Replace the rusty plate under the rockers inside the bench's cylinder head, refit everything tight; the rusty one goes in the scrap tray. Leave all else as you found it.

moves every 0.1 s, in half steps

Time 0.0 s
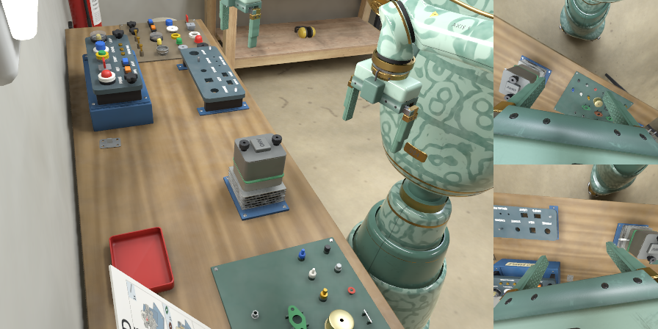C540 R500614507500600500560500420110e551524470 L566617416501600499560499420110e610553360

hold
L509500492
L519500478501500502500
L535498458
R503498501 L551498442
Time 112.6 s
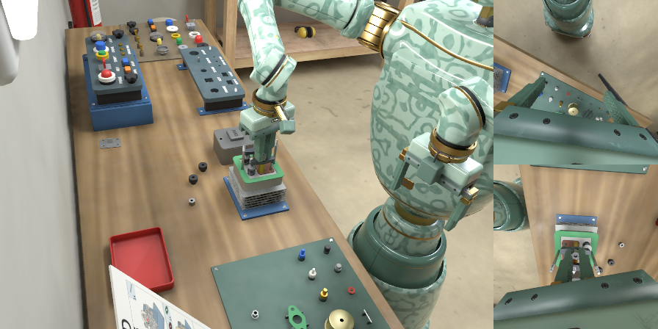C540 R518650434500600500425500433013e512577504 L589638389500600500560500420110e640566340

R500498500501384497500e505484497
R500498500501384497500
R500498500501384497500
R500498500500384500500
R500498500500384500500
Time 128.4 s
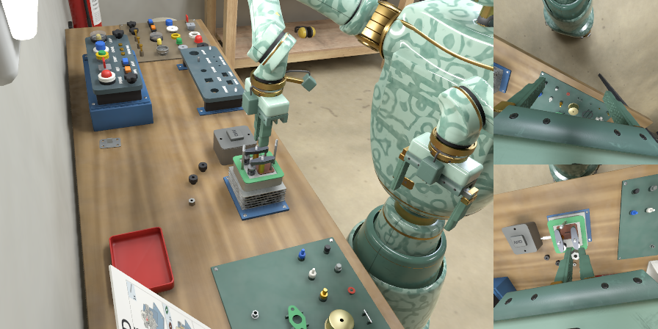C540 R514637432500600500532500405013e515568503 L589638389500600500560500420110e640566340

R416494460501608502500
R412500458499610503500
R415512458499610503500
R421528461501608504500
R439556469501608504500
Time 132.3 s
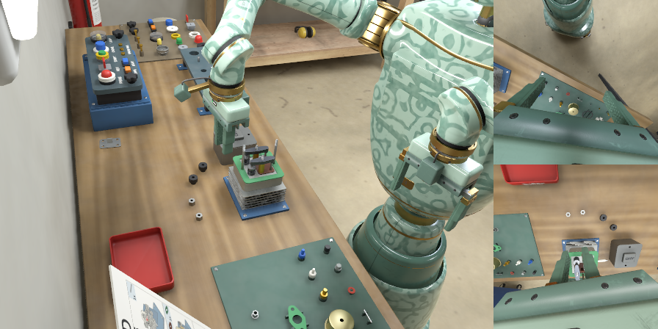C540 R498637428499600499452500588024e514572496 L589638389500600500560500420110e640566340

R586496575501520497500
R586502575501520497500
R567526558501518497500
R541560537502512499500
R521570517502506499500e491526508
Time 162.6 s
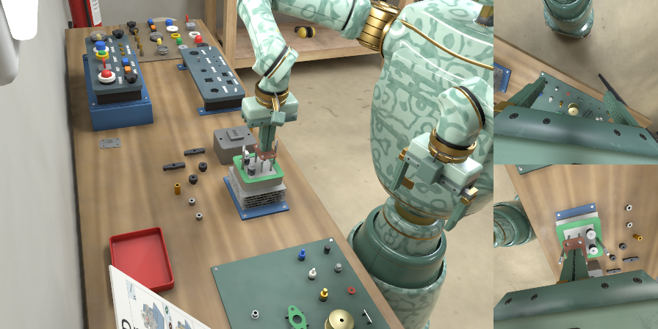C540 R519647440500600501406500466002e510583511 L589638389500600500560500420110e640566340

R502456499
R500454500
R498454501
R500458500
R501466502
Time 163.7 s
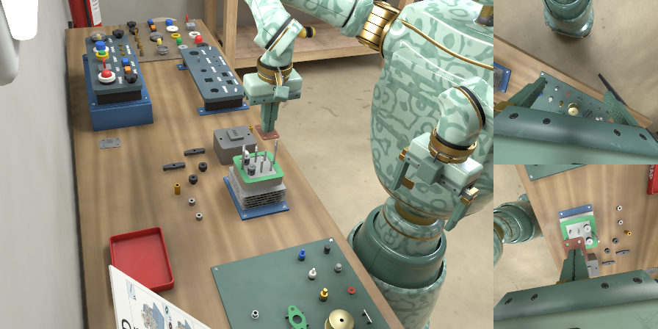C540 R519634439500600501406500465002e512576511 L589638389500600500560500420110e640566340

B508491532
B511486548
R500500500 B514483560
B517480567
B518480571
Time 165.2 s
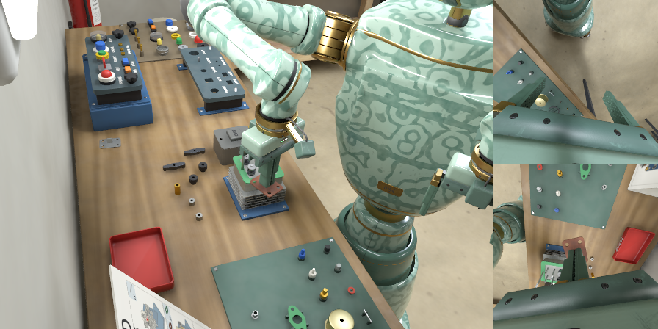C540 R517634397500600501428500431002e482576460 L602638378500600500587500450110e668566354

R500484500
R498468501
R486462497
R470472494
R441500486
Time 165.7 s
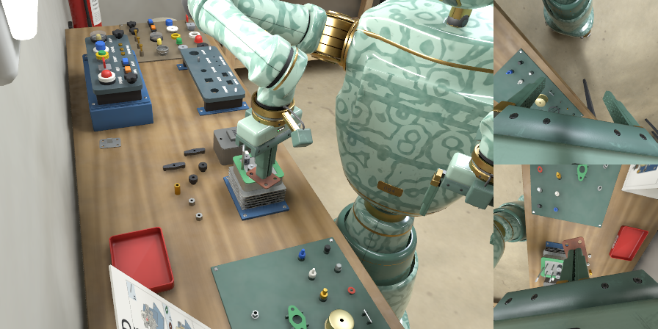C540 R514628396500600501428500431002e483573461 L602638378500600500587500450110e668566354

R416526481
R403540480
R402542479498500501500
R401542477
R399542478
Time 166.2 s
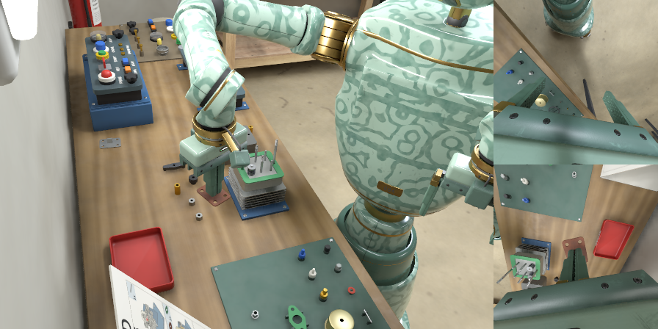C540 R490637390501600501428501431002e481579462 L602638378500600500587500450110e668566354

R399544478
R402544479
R405548479
R412554479
R434570484
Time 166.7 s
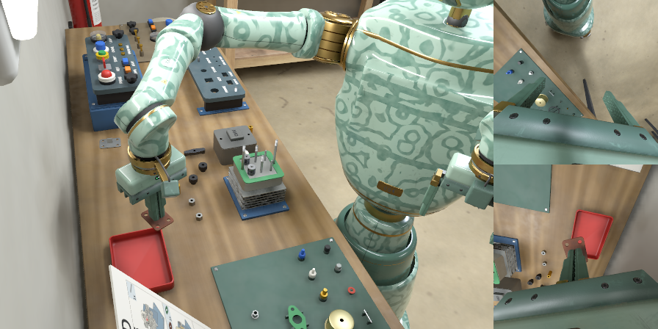C540 R465649385501600500427501431002e482587454 L602638378500600500587500450110e668566354

R457580490
R481570496
R494548499
R502528499
R503516501
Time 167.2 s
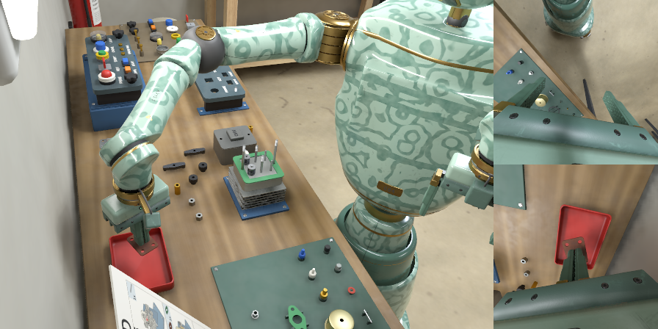C540 R459665383500600500427500431002e483595450 L602638378500600500587500450110e668566354

hold
hold
hold
R503514501
R503532501
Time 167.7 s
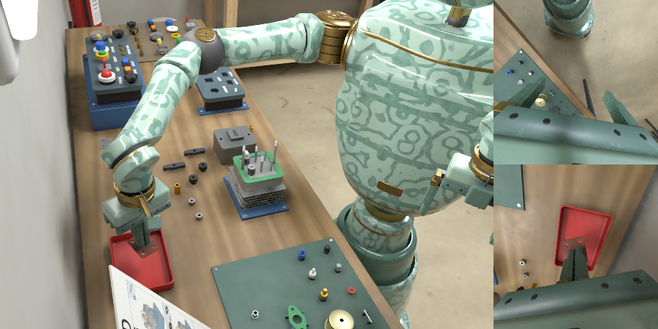C540 R459666383500600500427500431002e483596450 L602638378500600500587500450110e668566354

R501552502500498500500
R500560500
R500552500
R500534500
R501520502
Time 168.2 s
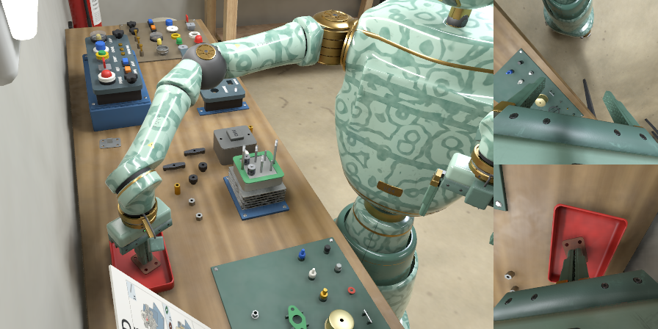C540 R459679383500600500428500431002e484604448 L602638378500600500587500450110e668566354

R503512501
hold
hold
hold
R500500500
hold
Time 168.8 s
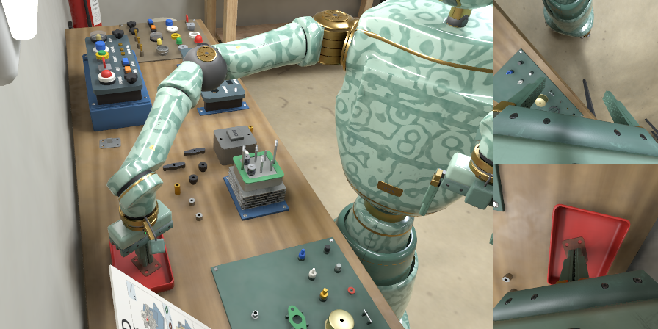C540 R459680383500600500428500431002e484604448 L602638378500600500587500450110e668566354

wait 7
R500498500500500500510
R500498500500500500508
hold
hold
R501490502
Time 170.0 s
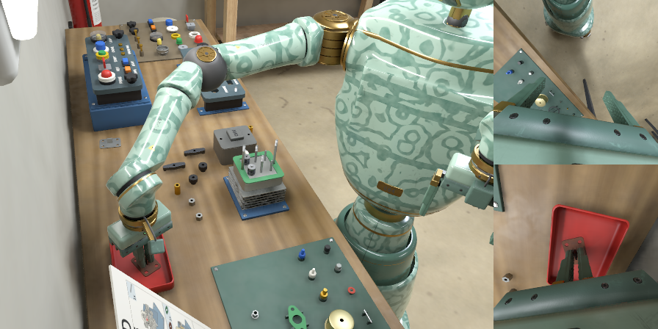C540 R459680383500600500428500431010e484604448 L602638378500600500587500450110e668566354

R501476502
R502454503500524500500
R502430506500564500500
R504420521500596500519
R508424545500610500500
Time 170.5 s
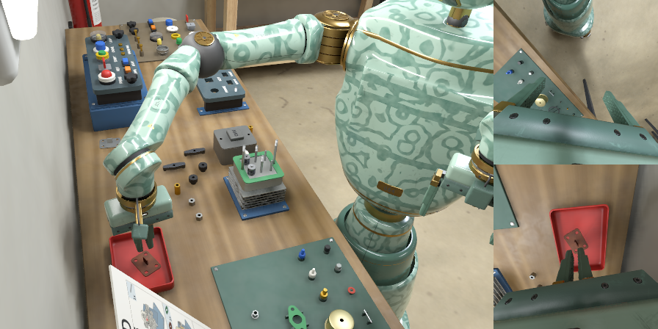C540 R460667384500600500407500464018e482597452 L602638378500600500587500450110e668566354

R511438572500616500500
R512454588501618502500
R509466597501618502500
R506472599500616500500
R497474600500616500500
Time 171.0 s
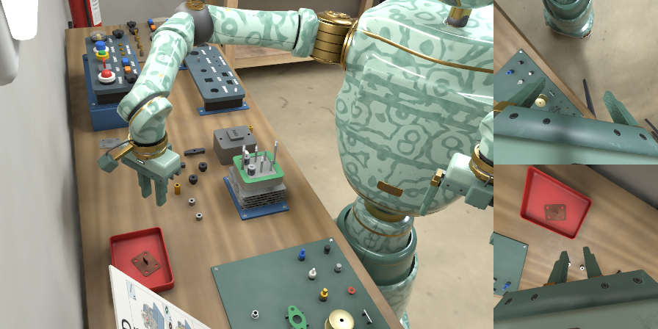C540 R462655406500600499422500563029e476592478 L602638378500600500587500450110e668566354

R488478601500616500500
R480484600502618499500
R471486598502618499500
R466490597503616501500
R463490596503616501500
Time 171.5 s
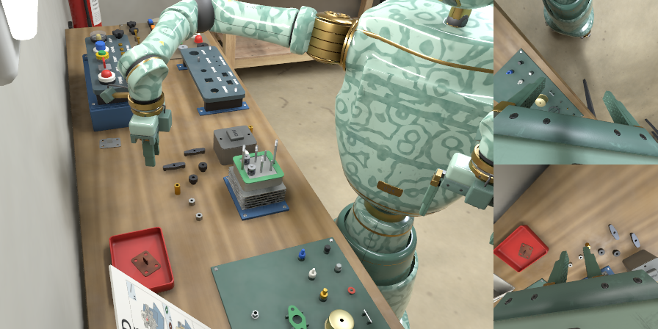C540 R456651432500600499516501599029e477595502 L602638378500600500587500450110e669566354

R462492595501616502500
R460492596501616502500
R456492594501616502500
R451494590502618499500
R443496584503616501500
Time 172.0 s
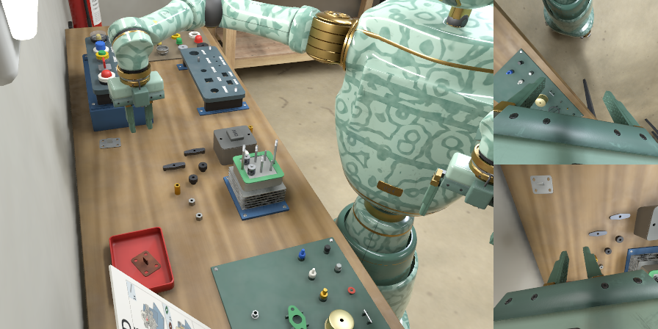C540 R444649456500600499594500534029e483599518 L602638378500600500587500450110e669566354

R435500576503616501500
R425502569501616502500
R418504561501616502500
R420518553502616503500
R427538546502616503500
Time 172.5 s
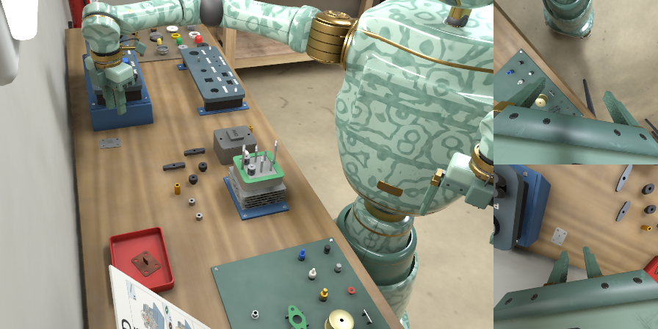C540 R427649473501600500582499443029e483599518 L602638378500600500587500450110e669566354

R447560533502602503500
R472580516501576502500
R492582506501546502500
R498564501499520503500
R502540499
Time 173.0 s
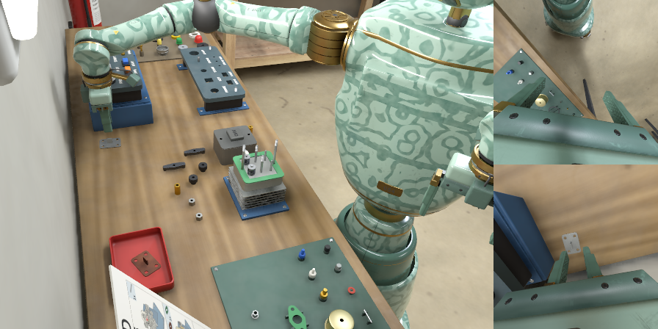C540 R418668478501600500525500403029e480601512 L602638378500600500587500450110e668566354

R502522499
R502510499
hold
R500500500
hold
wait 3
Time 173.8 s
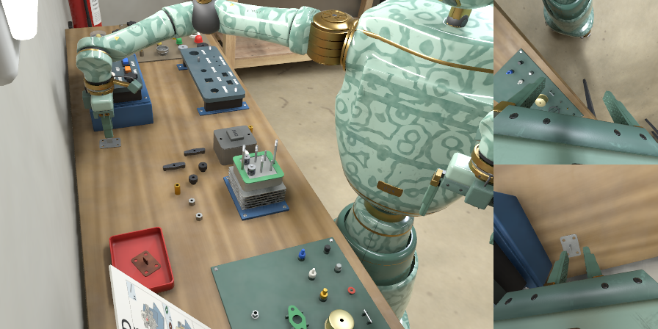C540 R418671478500600500525500403029e480601512 L602638378500600500587500450110e668566354

R501500497
hold
hold
hold
R497514507500498500497
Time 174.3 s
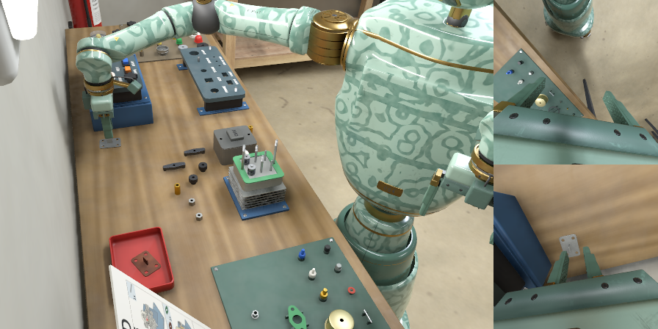C540 R418672478500600500525500403029e480601512 L602638378500600500587500450110e668566354

R493528512500496500500
R494536509500496500500
R496532505500496500500
R499524503
R501516502
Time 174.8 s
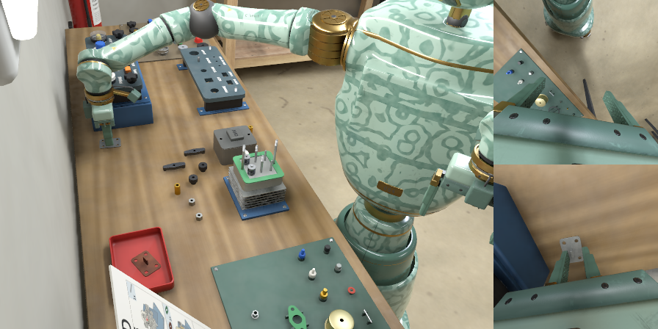C540 R416680480500600500528500404026e479603509 L602638378500600500587500450110e668566354

R501510502
R500508500
hold
hold
hold
R501498502500500500475
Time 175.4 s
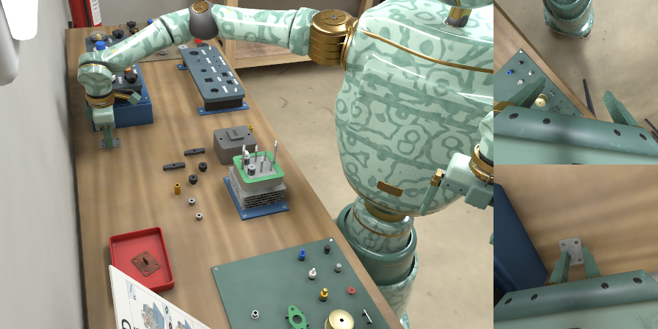C540 R416681479500600500528500404026e479604508 L602638378500600500587500450110e668566354

hold
hold
hold
hold
hold
R501480497
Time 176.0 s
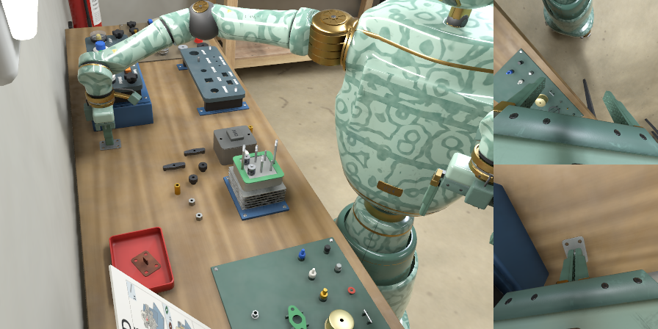C540 R416681480500600500528500404002e479604508 L602638378500600500587500450110e668566354

R503460493
R503442491
R503430491
R504422488500494500500
R506420487500484500500
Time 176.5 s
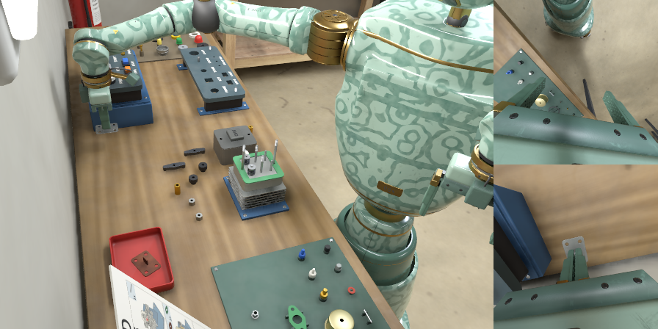C540 R417664477500600500531500405002e480601512 L602638378500600500587500450110e668566354

R514414478502470499500
R530410468502460499500
R553422453499456498500
R571440444499456498500
R582456436501454497500
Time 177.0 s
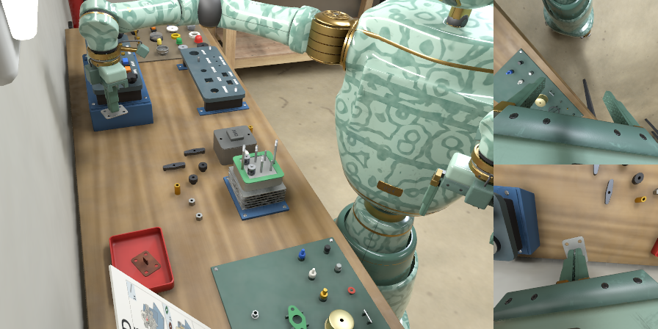C540 R429645466499600500563500422002e482598516 L602638378500600500587500450110e668566354

R587466435501454497500
R590470433501454497500
R590472433499454498500
R589474432499454498500
R589476432499454498500
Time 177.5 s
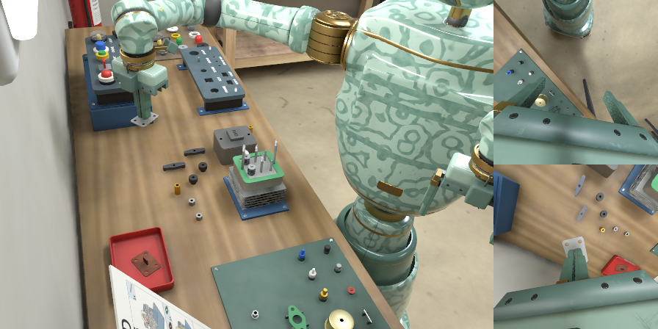C540 R452637449499600500589501454002e481597514 L602638378500600500587500450110e668566354

R591480430501454497500
R591484430501454497500e486486457 Le498500501
R591490428501454497500e484482451
R588494427499456498500
R590498426499454498500
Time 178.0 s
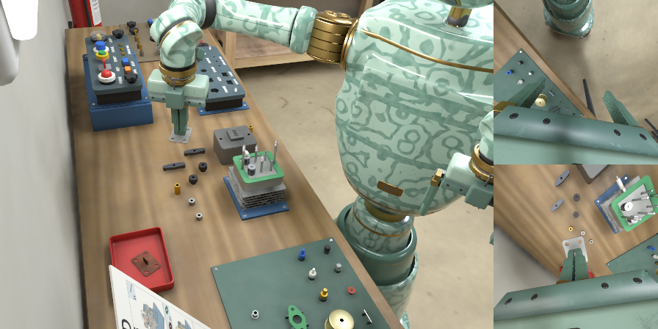C540 R475634431499600500600501493002e477594503 L602638378500600500587500450110e668566354

R590500426499454498500
R590500426501454497500
R588502427501454497500
R588502427499454498500
R588502427499454498500
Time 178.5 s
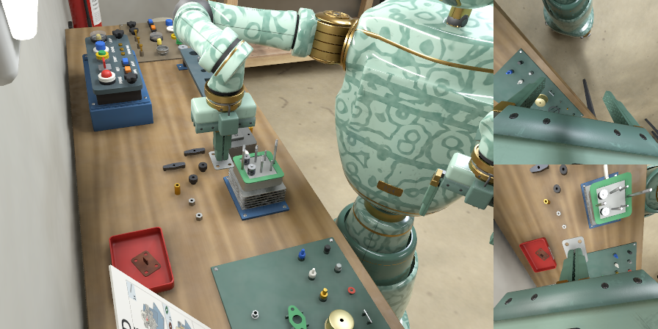C540 R497634412499600500594501534002e475592482 L602638378500600500587500450110e668566354

R585500429499454498500e512486406
R580500435499454498500
R562500452499454498500
R541502468499458498500
R521500484499474498500
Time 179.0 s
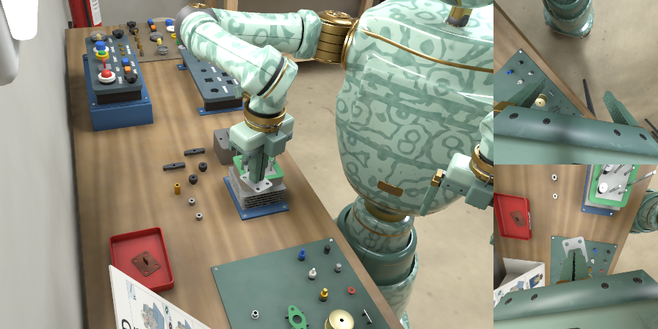C540 R513634399500600500574500567002e479589462 L602638378500600500587500450110e668566354

hold
hold
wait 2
B500500499
B498503491
B495507477
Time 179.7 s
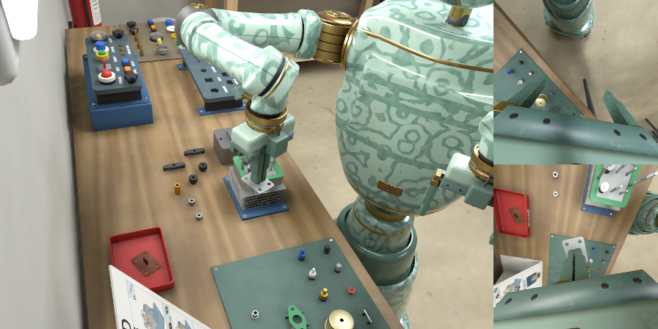C540 R513634399500600500574500568002e479589463 L602638378500600500586500450110e668566353

B491512460
B488516446
B486520435
B485522430
B484522429
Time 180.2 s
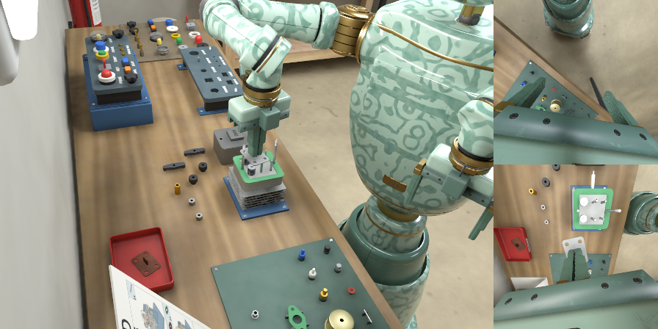C540 R512634421500600500586500552002e491589490 L595638383500600500575500434110e655566345

B485521433
B487518441
R500500500 B490514453
B493509469
B497505486
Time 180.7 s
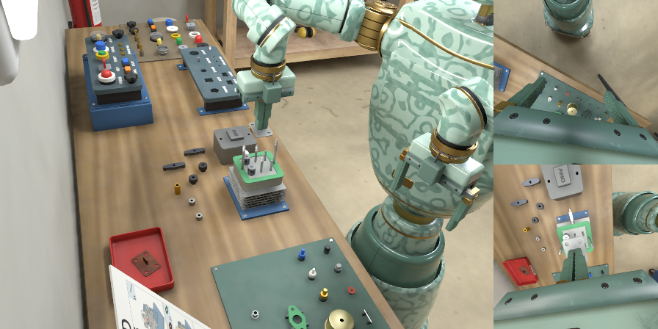C540 R515634442500600500594500534002e508589514 L589638389500600500560500420110e641566341

hold
hold
hold
hold
hold
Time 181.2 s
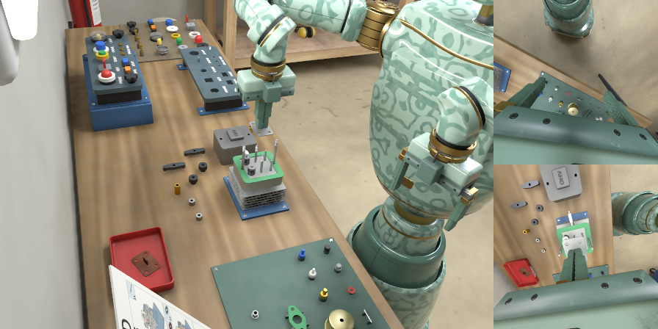C540 R516634443500600500594500534002e509589514 L589638389500600500560500420110e640566340

hold
R500480500
R502468499
R512488490
R519520482
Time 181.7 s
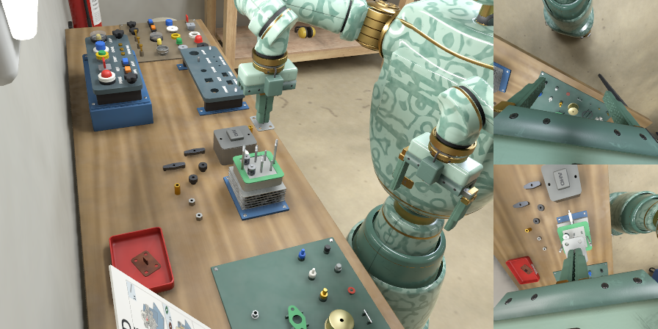C540 R516630442500600500594500534002e509587513 L589638389500600500560500420110e640566340

R516538485
R509538492
R504528499
R503516501
hold
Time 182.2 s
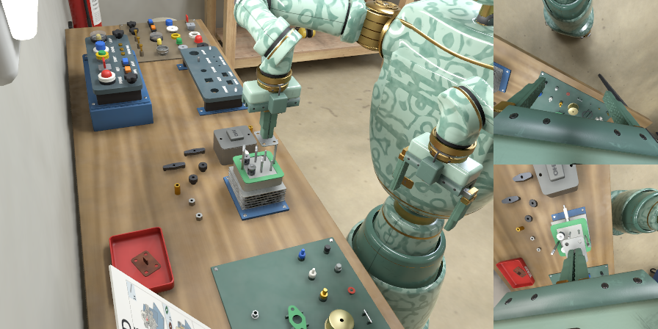C540 R519638440500600500594500534002e508592511 L589638389500600500560500420110e640566340

hold
hold
R501500502
R501502502
R501504502
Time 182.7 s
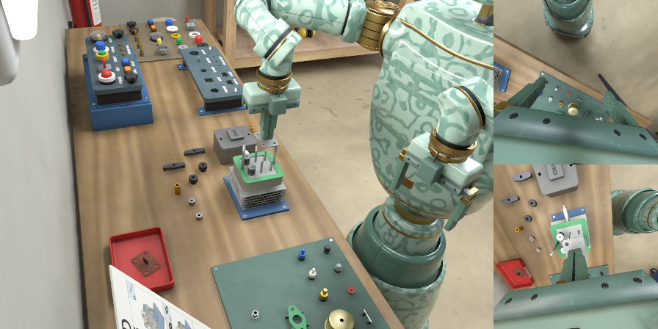C540 R519639440500600500594500534002e508592511 L589638389500600500560500420110e640566340

R500506500
R500508500
R502510499
R503510501
R501510502
